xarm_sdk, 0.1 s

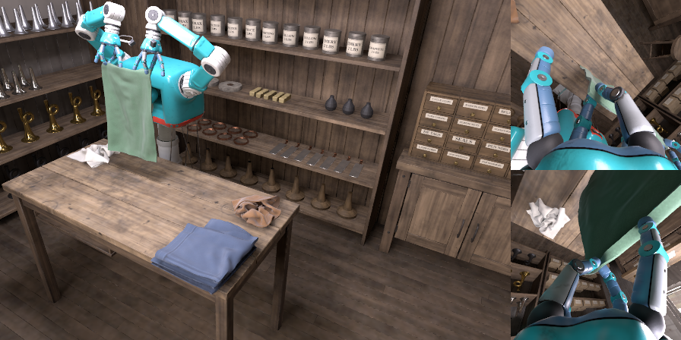R 356 78 1337, 34 3 -94, 94 10 34, 0, tips 0 0 122, 76 0 122, 0 13 122, -75 0 122. L 327 308 1340, 34 4 -94, 93 12 34, 0, tips 0 8 126, 76 0 122, 0 -5 128, -76 0 122. Base. Camera 1314 1552 1774, -71 -50 -50, -59 81 3
right.set_servo_cartesian([355.8, 77.8, 1337.3, 160.1, 0.1, 96.1])
right.set_gripper_position(0)
right.move_thumb(0.0, -0.1, 121.9)
right.move_index(75.7, 0.0, 121.9)
right.move_middle(0.0, 12.9, 121.6)
right.move_ring(-75.1, 0.0, 122.2)
left.set_servo_cartesian([327.0, 307.6, 1340.2, 159.9, 0.1, 97.0])
left.set_gripper_position(0)
left.move_thumb(0.0, 7.9, 125.5)
left.move_index(75.5, 0.0, 121.7)
left.move_middle(0.0, -5.3, 127.5)
left.move_ring(-75.8, 0.0, 121.8)
base.move(0.0, 0.0, 0.0)

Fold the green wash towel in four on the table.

right.set_servo_cartesian([355.7, 77.7, 1337.4, 160.1, 0.1, 96.0])
right.move_thumb(0.0, 22.8, 102.7)
right.move_index(76.5, 0.0, 121.2)
right.move_middle(0.0, -19.7, 96.0)
right.move_ring(-75.0, 0.0, 122.3)
left.set_servo_cartesian([326.9, 307.6, 1340.3, 159.9, 0.1, 97.1])
left.move_thumb(0.0, -23.8, 100.8)
left.move_middle(0.0, 40.8, 86.8)
left.move_ring(-76.3, 0.0, 121.7)
